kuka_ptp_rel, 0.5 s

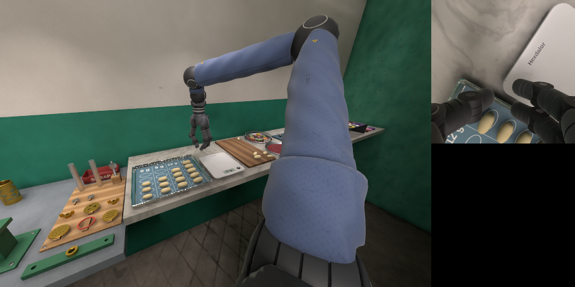R joints -6 131 1 106 -71 38 -64, 583 -643 91, 0 1 -100, -100 1 0, 20, tips 0 -22 176, 15 20 178, -15 20 178. Torso joints 373. Base. Head -56 22. Camera 105 -84 406, 51 -77 -38, -83 -56 0

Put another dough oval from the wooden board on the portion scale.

PTP_REL {A1 1.36, A2 -0.02, A3 -10.41, A4 -10.29, A5 0.85, A6 2.09, A7 -24.28}
GRIP(19.8)
